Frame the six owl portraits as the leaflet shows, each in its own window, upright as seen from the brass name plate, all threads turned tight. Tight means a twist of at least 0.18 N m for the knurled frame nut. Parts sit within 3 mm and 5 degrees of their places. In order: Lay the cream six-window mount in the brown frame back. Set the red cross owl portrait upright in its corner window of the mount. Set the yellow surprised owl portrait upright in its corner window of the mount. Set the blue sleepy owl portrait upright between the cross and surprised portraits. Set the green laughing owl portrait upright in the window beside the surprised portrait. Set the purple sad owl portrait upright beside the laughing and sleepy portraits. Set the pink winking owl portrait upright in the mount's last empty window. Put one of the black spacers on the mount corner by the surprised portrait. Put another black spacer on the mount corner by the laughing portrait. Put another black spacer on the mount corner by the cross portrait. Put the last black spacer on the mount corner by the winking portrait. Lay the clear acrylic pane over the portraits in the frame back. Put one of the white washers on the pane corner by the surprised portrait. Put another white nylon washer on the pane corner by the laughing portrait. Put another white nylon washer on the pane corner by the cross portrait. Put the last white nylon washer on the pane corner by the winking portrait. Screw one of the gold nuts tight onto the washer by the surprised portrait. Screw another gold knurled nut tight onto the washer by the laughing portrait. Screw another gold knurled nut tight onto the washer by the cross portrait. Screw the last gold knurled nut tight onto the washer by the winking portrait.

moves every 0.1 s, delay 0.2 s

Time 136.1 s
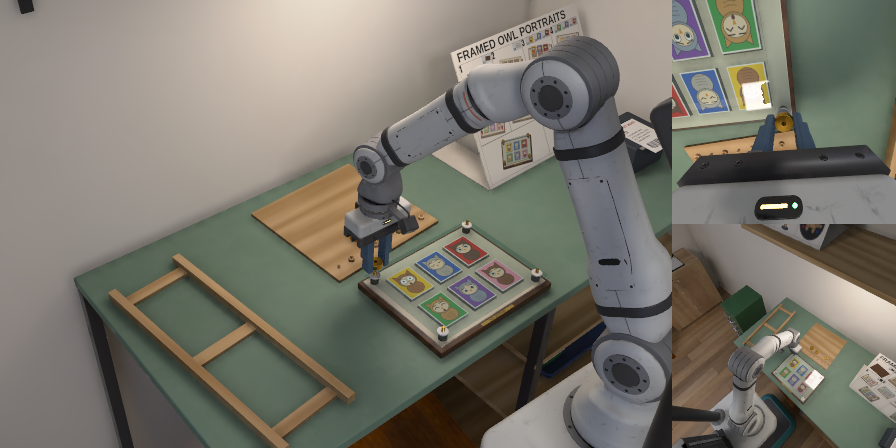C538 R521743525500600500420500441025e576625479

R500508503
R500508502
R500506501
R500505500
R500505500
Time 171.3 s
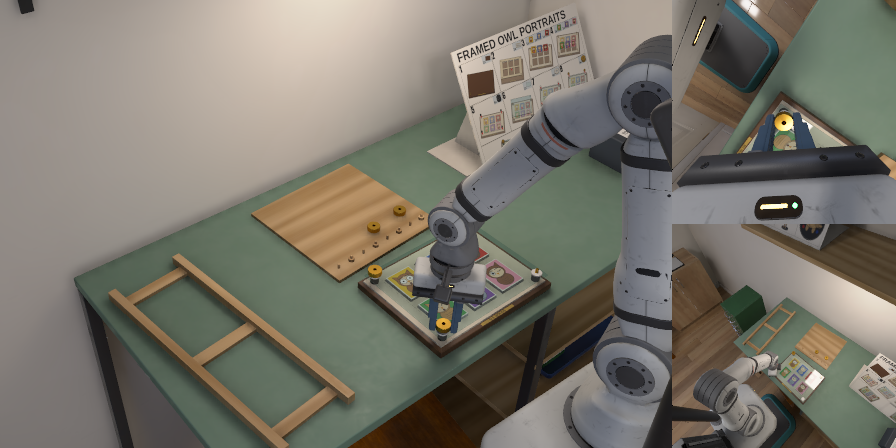C538 R549748492500600500408500538024e595616460

R501501500500558500500
R501501500500558500500
R501501500500559500500
R501501500500559500500
R501501500500559500500
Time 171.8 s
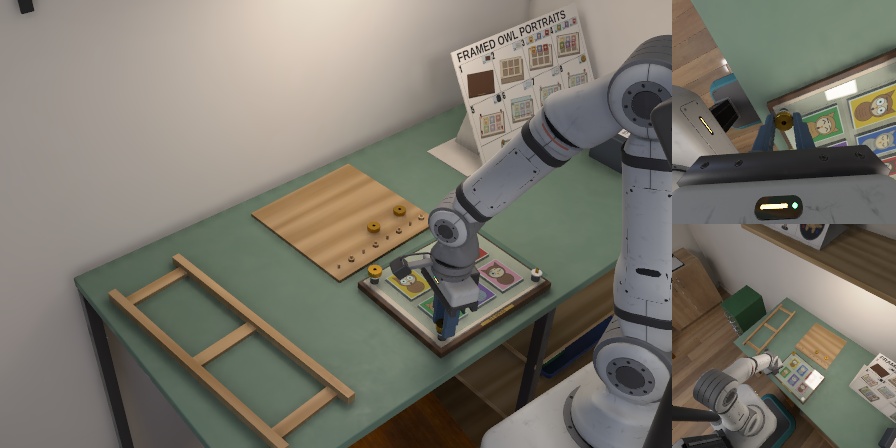C538 R549748492500600500486500599024e595616460

R501501500500559500500
R500501500500559500500
R500501500500558500500
R500501500500558500500
R500501500500559500500
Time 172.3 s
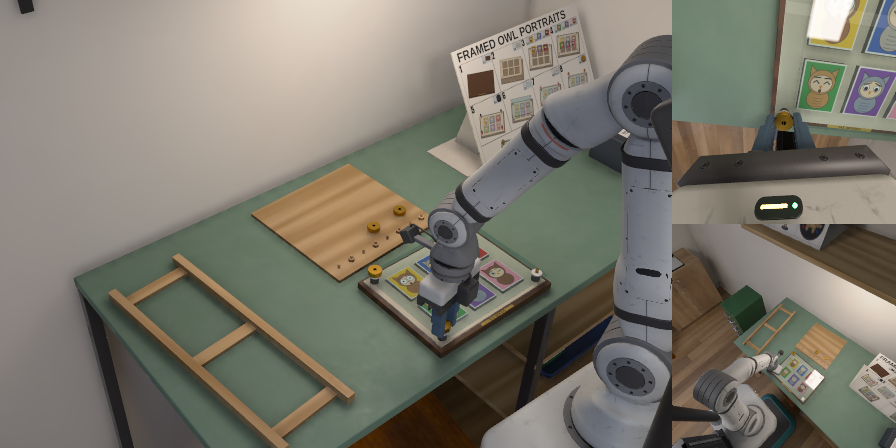C538 R549748492500600500578500562024e595616460

R500501500500559501500
R500501500500559501500
R500501500500559500500
R499501500500559500500
R499501500500559501500
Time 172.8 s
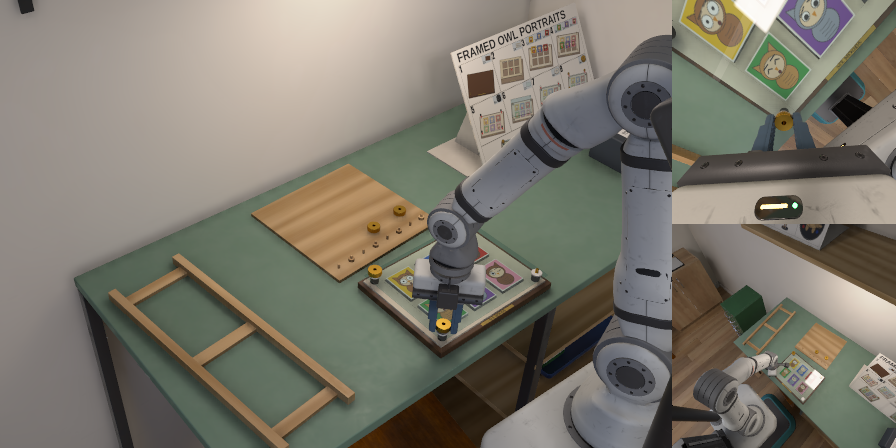C538 R548748492500600500593500464024e595616460

R500501500500558501500
R500501501500558500500
R500501501500555500510
R500501501500536500507
R500501501500515500500
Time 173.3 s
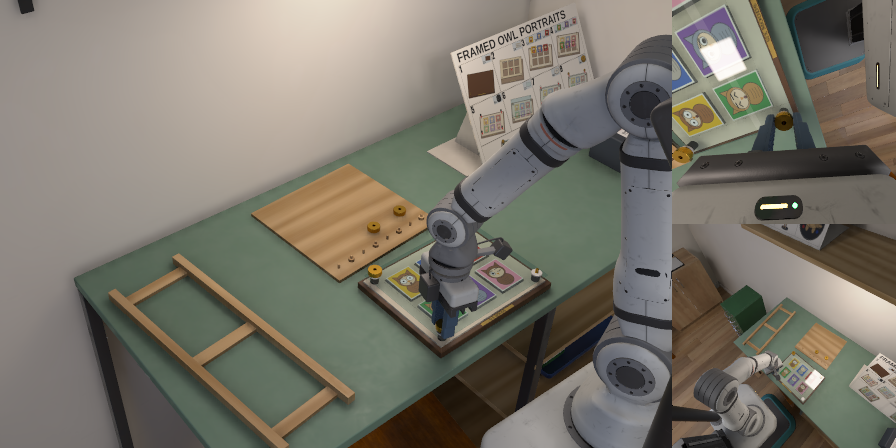C538 R548748492500600500528500404024e595616460

R500500500
R500499499500496500500
R500500499500475500500
R500500500500453500500
R500500500500440500500
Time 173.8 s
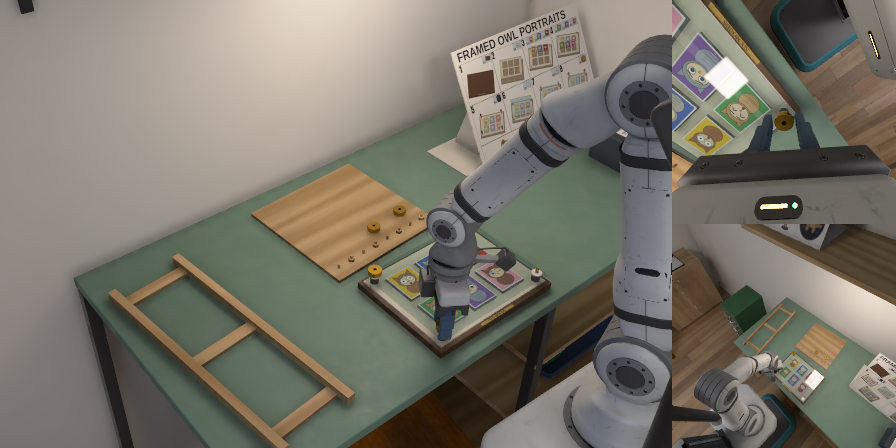C538 R548748492500600500511500401031e595616460

R501500499500437500500
R501500499500437500500
R501500500500438500500
R501500500500438500500
R501500500500437500500
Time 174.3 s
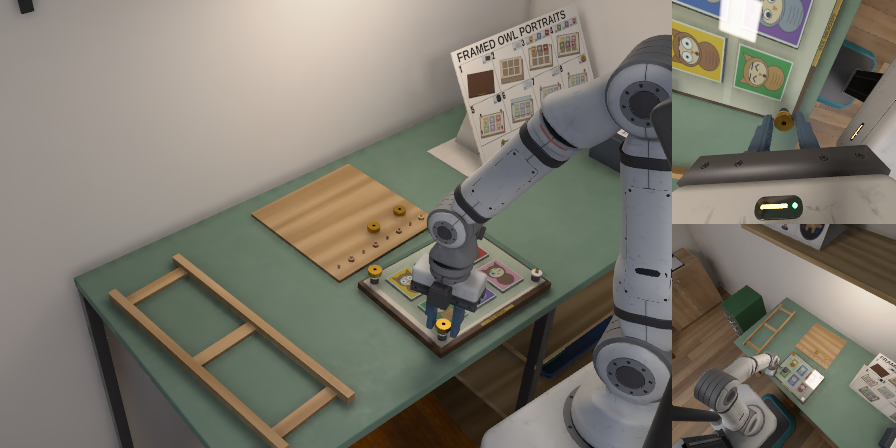C538 R549748492500600500596500472031e595616460

R500499500500437500500
R500499501500438500500
R500500501500438500500
R500500501500437500500
R500500500500437500500
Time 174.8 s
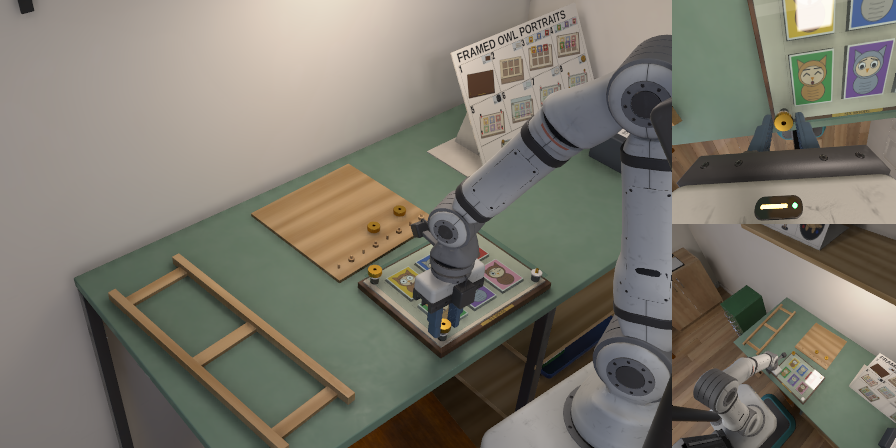C538 R549748492500600500567500574031e595616460

R500500500500437500500
R500500500500438500500
R500500500500438500500
R500500500501437500500
R500500500501437500500
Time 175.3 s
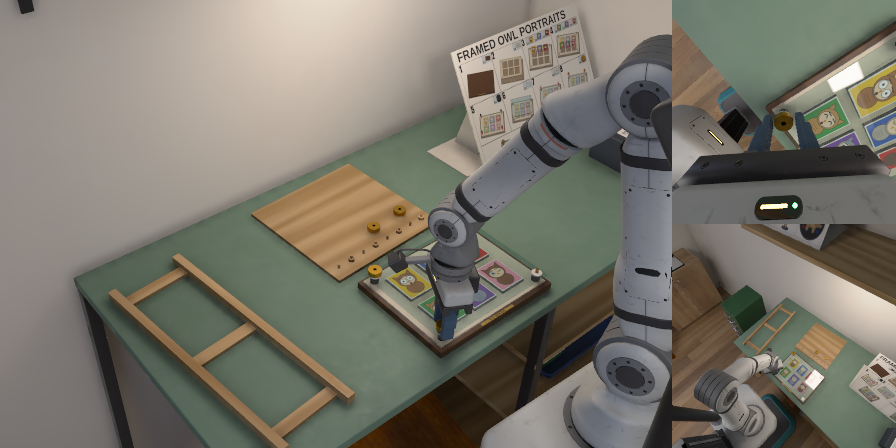C538 R549748492500600500462500593031e595616460

R500500500500437500500
R500500500500438500500
R500500500500438500500
R500499500500437500500
R500499500500437500500
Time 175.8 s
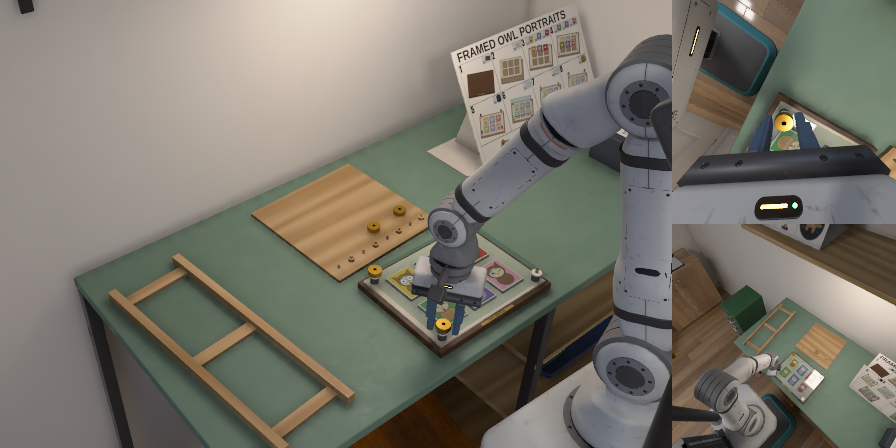C538 R549748492500600500400500506031e595616460

R500500500500442500482
R500500500500463500500
R500500500500485500500
hold
R500500500500504500500
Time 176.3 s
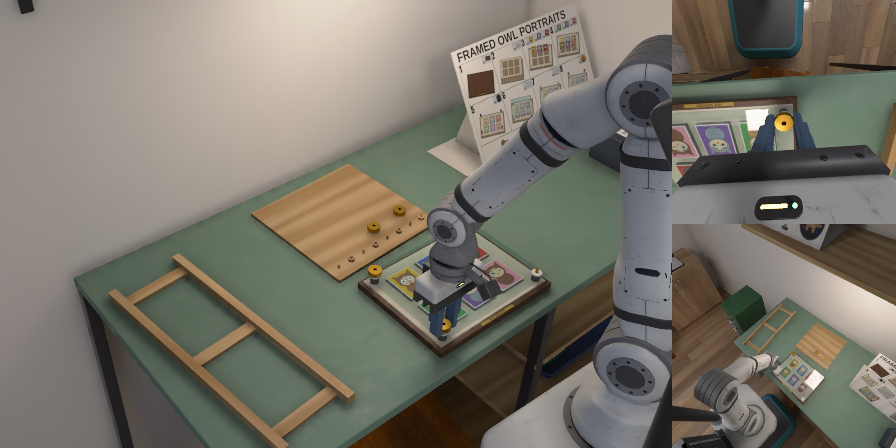C538 R548748492500600500425500434024e595616460

R500500500500525500500
R500500500500548500500
R500500500500560500500
R500500500500562500500
R500500500500563500500
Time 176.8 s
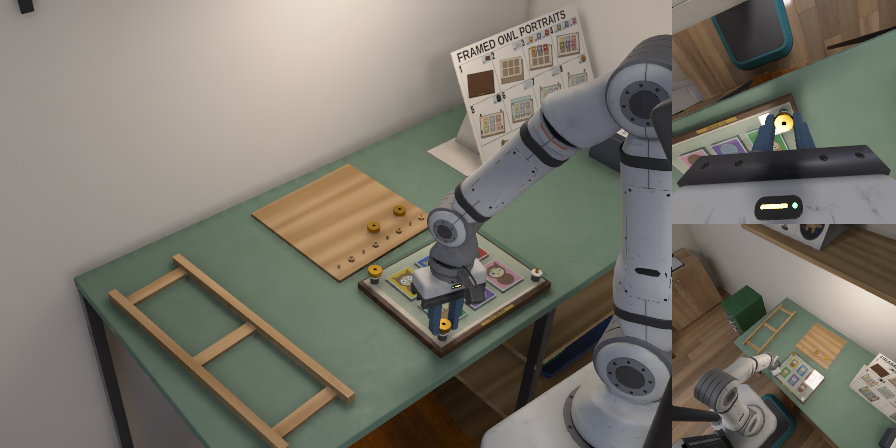C538 R549748492500600500404500473024e595616460

R500500500500563500500
R500500500500562500500
R500500500500562500500
R500500500500563500500
R500500500500563500500
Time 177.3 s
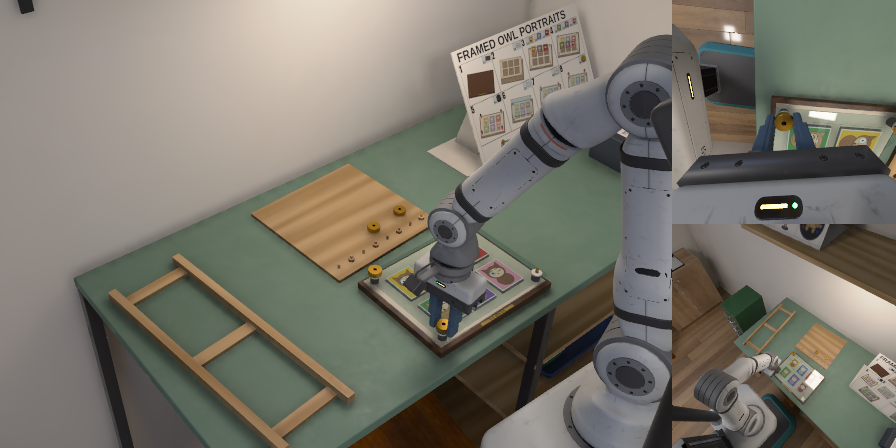C538 R549748492500600500442500581024e595616460

R500500500500563500500
R500500500500563500500
R499500500500562500500
R500500500500562500500
R500500501500563500500
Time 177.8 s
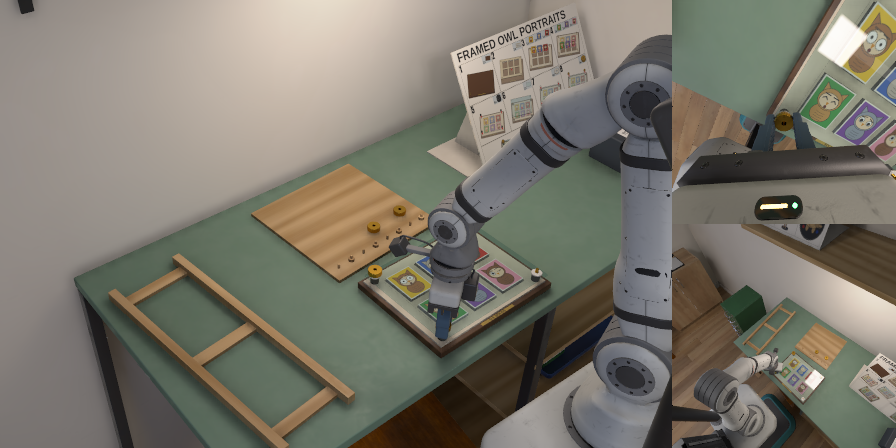C538 R549748492500600500539500592024e595616460

R500500501500563500500
R500500501500563500500
R500500501500563500500
R500500501500562500500
R500500501500562500500
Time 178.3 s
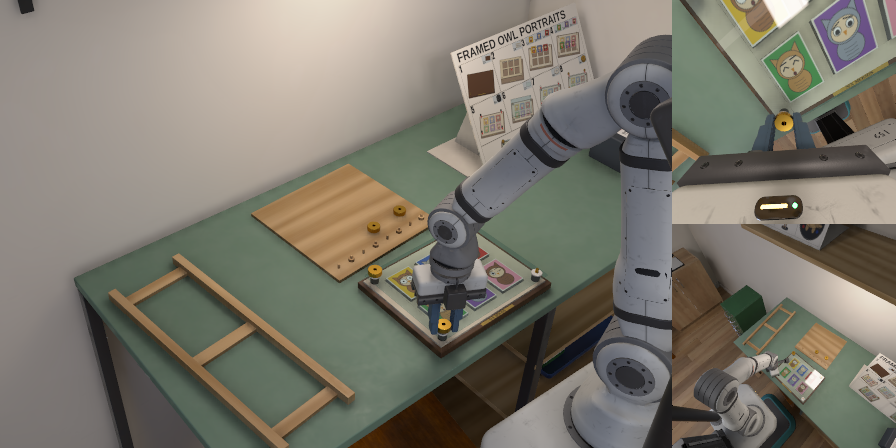C538 R549748492500600500600500494024e595616460

R500500501500563500500
R500500501500563500500
R500500501500563500500
R500500501500558500510
R501500501500538500507
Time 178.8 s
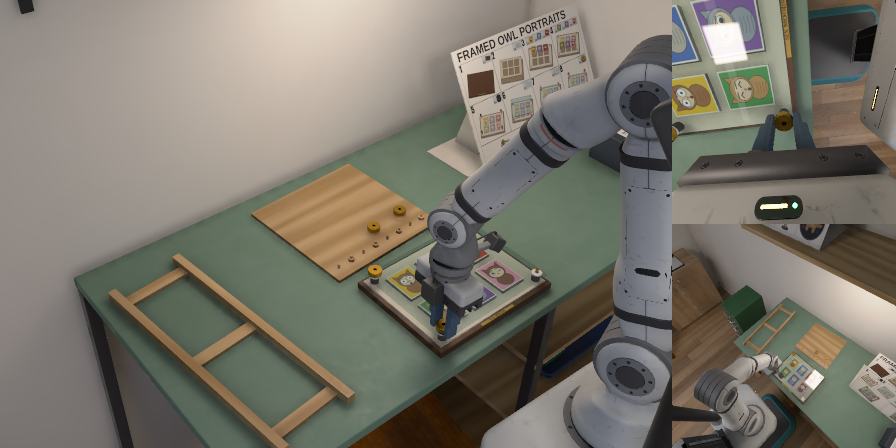C538 R548748492500600500538500408024e595616460

hold
R500500500
hold
hold
hold
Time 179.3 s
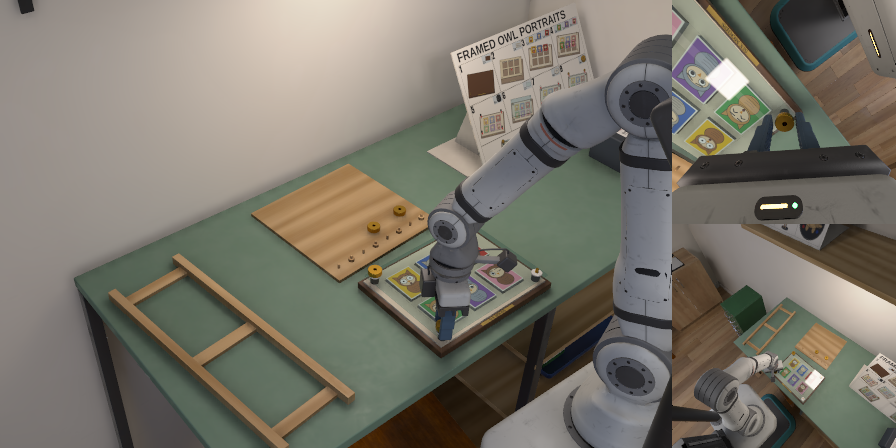C538 R548748492500600500506500400031e595616460

R500500500500475500500
R500500500500450500500
R500500500500439500500
R501500500500438500500
R500499500500437500500
R500499500500437500500
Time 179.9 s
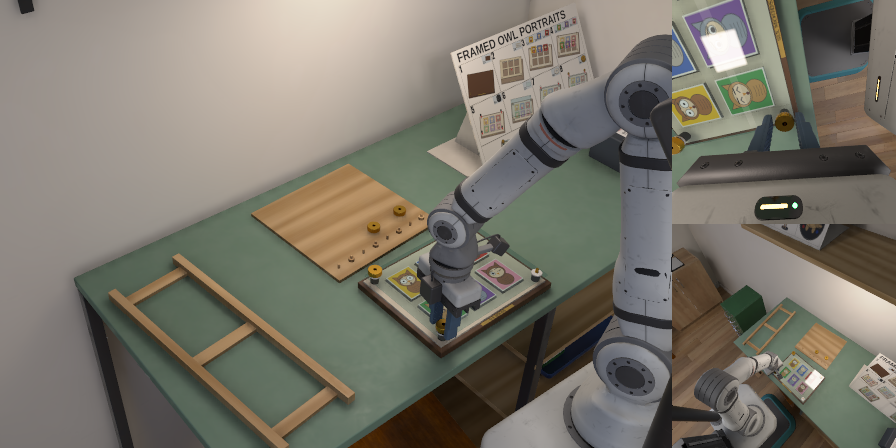C538 R548749492500600500558500418031e595616460

R500500500500438500500
R500500500500438500500
R500500500500437500500
R500500500500437500500
R500500499500438500500
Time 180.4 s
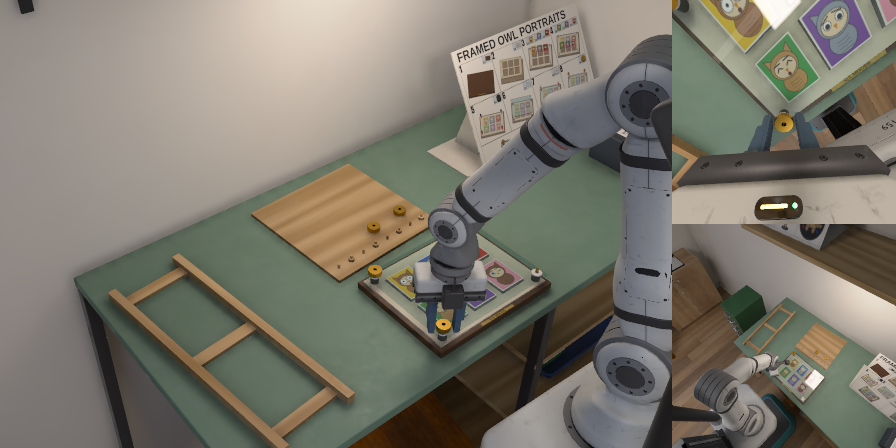C538 R549748492500600500599500516031e595616460

R500500500500438500500
R500500500501437500500
R500500500501437500500
R500500500500437500500
R500500500500438500500
